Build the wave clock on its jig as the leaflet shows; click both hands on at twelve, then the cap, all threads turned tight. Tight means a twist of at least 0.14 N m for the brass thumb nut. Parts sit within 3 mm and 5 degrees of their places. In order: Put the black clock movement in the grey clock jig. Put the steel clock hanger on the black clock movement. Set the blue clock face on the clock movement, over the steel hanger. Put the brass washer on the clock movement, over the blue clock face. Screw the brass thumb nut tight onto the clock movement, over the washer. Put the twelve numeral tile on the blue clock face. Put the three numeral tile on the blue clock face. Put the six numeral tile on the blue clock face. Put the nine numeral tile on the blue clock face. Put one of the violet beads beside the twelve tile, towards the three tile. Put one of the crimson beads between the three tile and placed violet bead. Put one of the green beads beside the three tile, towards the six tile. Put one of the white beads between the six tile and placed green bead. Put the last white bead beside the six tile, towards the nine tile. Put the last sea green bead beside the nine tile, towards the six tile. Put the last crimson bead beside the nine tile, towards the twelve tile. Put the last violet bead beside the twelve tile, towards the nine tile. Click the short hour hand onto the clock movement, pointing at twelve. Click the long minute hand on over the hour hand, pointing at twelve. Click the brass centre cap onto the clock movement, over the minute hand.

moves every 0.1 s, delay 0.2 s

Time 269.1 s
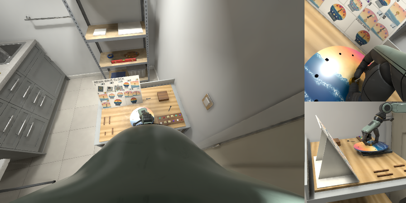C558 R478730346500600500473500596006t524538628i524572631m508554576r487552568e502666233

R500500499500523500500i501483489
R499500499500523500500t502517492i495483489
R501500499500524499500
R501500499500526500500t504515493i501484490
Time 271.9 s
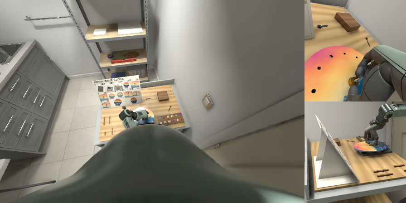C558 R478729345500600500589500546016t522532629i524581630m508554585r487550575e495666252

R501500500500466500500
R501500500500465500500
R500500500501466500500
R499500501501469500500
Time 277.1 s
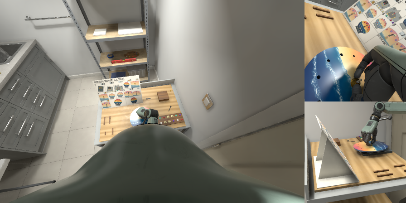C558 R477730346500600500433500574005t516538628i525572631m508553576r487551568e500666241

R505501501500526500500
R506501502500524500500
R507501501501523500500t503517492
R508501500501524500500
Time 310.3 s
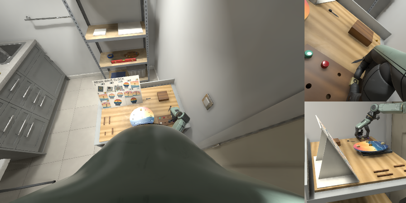C558 R550737353500600500487500599005t522537628i524571631m508553587r487548578e509665255

Rt500506498i501493497m500500496r500500497
Rt500507497i501492497m500500496r500500497
Rt501508497m500500496r500501497
R500496500i502491496m500500496r500501497
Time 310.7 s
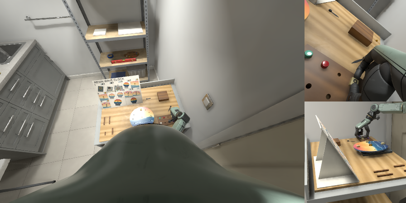C558 R550737353500600500487500599005t522537629i524571631m508553582r487548574e509665255

R500492500
R500490500t501509496m500501497r500501497
R500487499
R500478500
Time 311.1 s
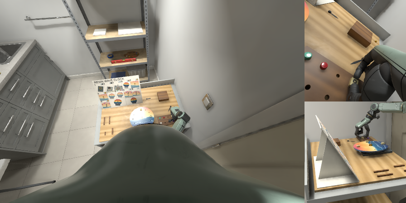C558 R550735353500600500487500599005t522537629i525570631m508553578r487549570e508665255

R499468500r500502498
R492461499
R483460498
R469474497
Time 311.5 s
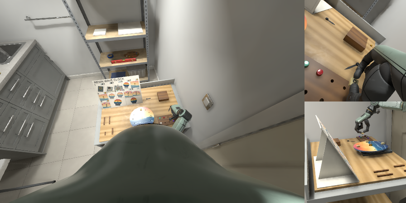C558 R550723353501600500487500599006t522537629i525570631m508554576r486551568e508666254

R456489495
R449498494
R448500494500500501500
R449500494
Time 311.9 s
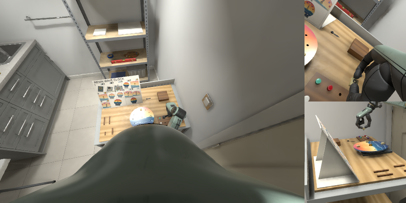C558 R534714351501600500487500599006t522537629i525570631m508554576r486552567e503666248

R450500494
R450501495
R450501495
R450500494
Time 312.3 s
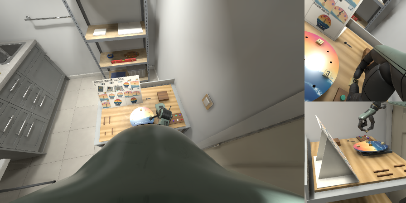C558 R511714349501600500488500599006t522537629i525570631m508554576r486552567e498666238

R450500494
R450500495
R450500495
R450500494500500501500
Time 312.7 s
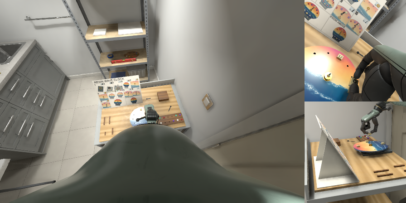C558 R489714346501600500488500599006t522537629i525570631m508554576r486552567e500666232

R450501494
R452507495
R457514496
R473521497
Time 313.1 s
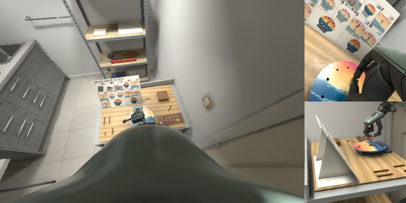C558 R466714344501600500488500599006t522537629i525570631m508554576r486552567e504666233

R489525499
R497516500
hold
R501500500
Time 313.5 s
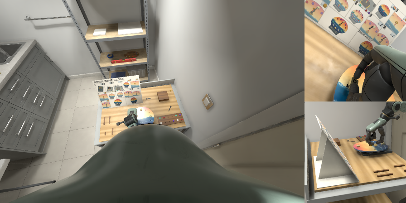C558 R456724343501600500488501599006t522537629i525570631m508554576r486552567e504666237

hold
R500501500
R500505501500502500500
R500508501500503500500
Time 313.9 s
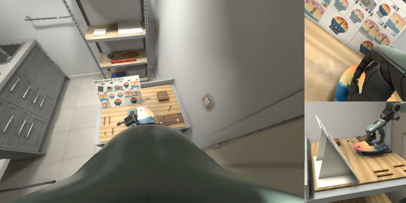C558 R456724343500600500488500599006t522537629i525570631m508554576r486552567e504666237

R500508501
R500507500500501500500
hold
hold
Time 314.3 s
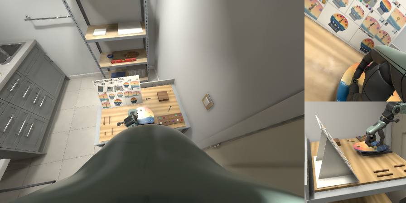C558 R456727343500600500491500600006t522537629i525570631m508554576r486552567e503666237

R501500500
hold
R500501500t501507497i501494496
R500502500t500502499i500498499
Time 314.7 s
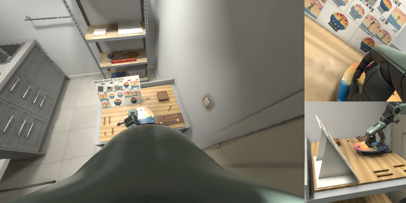C558 R456728343500600500491500600006t522537629i525570631m508554576r486552567e503666237

R500503500t500499500i500501500
hold
Rt500498500i500501500
Rt500497500i499505500m500499504r500498503
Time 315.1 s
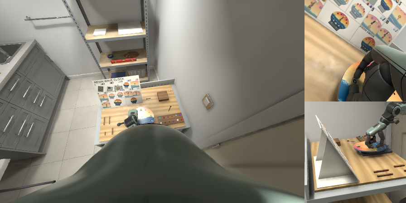C558 R456729343500600500491500600006t522537629i525571631m508554576r486552567e503666237

R500498500t500496500i499507500m500499508r500497507
R500491500t500498500m500498509r500497509
R503484500t500501500m499500507r500498508
R518486502500502500500m499500505r500499506
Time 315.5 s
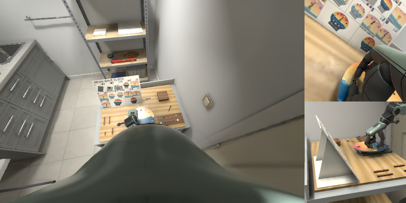C558 R456728343500600500491500600012t522533629i524576631m508552582r487549572e503666237

R534491504500504500500m500501504
R545496505500506500500
R550499506500506500500i499500499
R552500507500506500500
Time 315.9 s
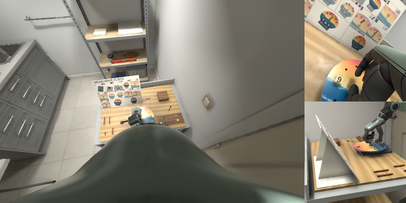C558 R467722344500600500495500600011t522534629i524578631m508552589r487548579e504666235

R552500506500507499500
R552500506500507499500
R552500506500507499500
R552501506500507499500
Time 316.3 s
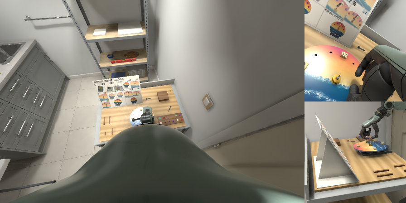C558 R490722347499600500505500600011t522535629i523578630m508553589r487548579e502666231

R552501506500506498500
R552500506500506498500
R552500507500507499500
R552500507500507499500
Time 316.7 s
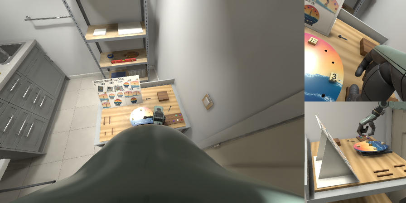C558 R513722349499600500515500599011t522535629i523578630m508553589r487548579e499666233

R552500506500507499500
R552500506500507499500
R551500507500506499500
R551500507500506499500
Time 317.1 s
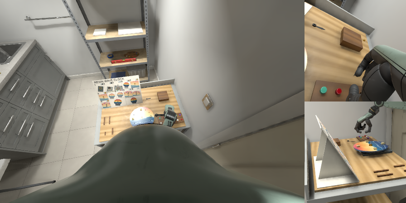C558 R536722352499600500525500597011t522535629i523578630m508553589r487548579e499666241

R552501506500507499500
R550504506500506499500
R545509506500506499500
R529518504
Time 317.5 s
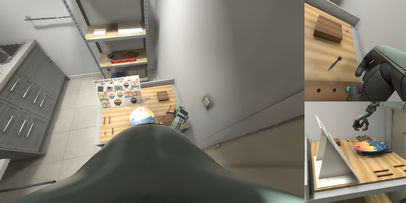C558 R560723355499600500534500594011t522535629i523578630m508553589r487548579e505666252

R513523502500502499500
R503516501
R500505500
R499501500500500499500
